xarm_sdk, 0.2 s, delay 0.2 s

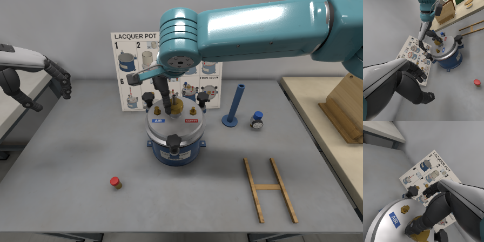R 532 51 967, 0 0 -100, 94 34 0, 93, tips 18 -9 124, 21 99 126, 4 99 125. L 449 287 1032, 0 0 -100, -71 70 0, 42, tips 15 -18 125, 21 -75 125, 4 -75 125. Base. Head 0 50. Camera 177 0 1280, 64 0 -77, 0 -100 0
right.set_servo_cartesian([531.6, 51.3, 967.2, 180.0, -0.2, 110.0])
right.set_gripper_position(825)
right.move_thumb(18.0, -9.0, 123.6)
right.move_index(21.1, 98.9, 125.6)
right.move_middle(4.0, 99.3, 125.4)
left.set_servo_cartesian([448.9, 287.3, 1032.5, -180.0, -0.3, -134.4])
left.set_gripper_position(372)
left.move_thumb(15.3, -18.2, 124.6)
left.move_index(21.4, -75.1, 125.3)
left.move_middle(3.9, -75.3, 125.1)
base.move(0.0, 0.0, 0.0)
head.move(-0.1, 50.0)

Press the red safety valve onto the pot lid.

right.set_servo_cartesian([522.1, 55.2, 967.0, 180.0, -0.2, 111.6])
right.set_gripper_position(697)
right.move_thumb(15.9, -6.1, 124.6)
right.move_index(21.1, 86.5, 125.7)
right.move_middle(4.0, 85.6, 125.4)
left.set_servo_cartesian([449.2, 287.6, 1032.3, -179.9, -0.3, -134.4])
left.move_thumb(15.2, -18.3, 124.5)
left.move_index(21.8, -75.6, 125.3)
left.move_middle(3.5, -75.5, 125.1)
base.move(0.0, -0.1, 0.0)
